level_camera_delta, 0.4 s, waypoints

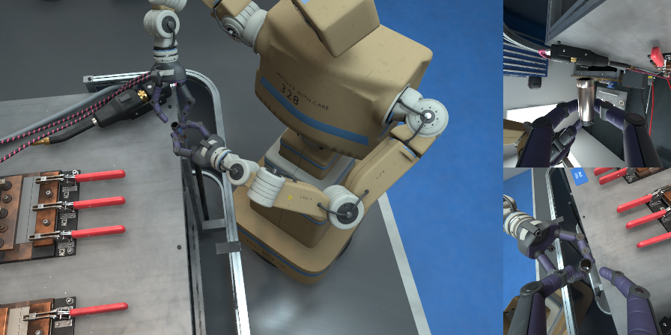R -187 968 707, 7 80 -59, -96 22 17, 36, tips 0 -26 146, 0 26 146. L -177 1006 688, -74 20 64, -62 15 -77, 15, tips 0 15 145, 0 -16 146. Camera 1163, 1 87 50, 100 -2 0

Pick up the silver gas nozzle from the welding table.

R453486567513524499545t500475500i500524500 L500499497501499499486t500470482i500545469
